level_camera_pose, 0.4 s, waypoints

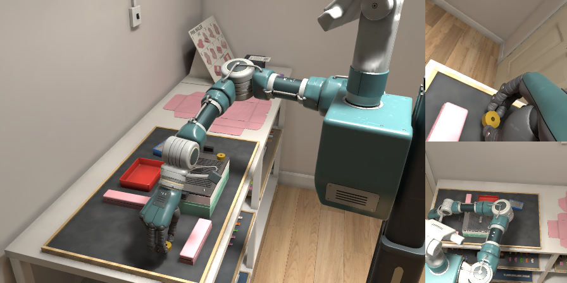R -100 686 747, 1 100 1, -46 1 -89, 18, tips 15 29 124, 23 62 125, 6 62 124, -10 42 56, -22 42 51. Base. Camera 743, 1 48 88, 100 -2 0
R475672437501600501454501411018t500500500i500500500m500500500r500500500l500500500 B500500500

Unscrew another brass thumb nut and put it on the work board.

R475679434501600500448501414003t500514496i499494498m500494497r501500500l501499501
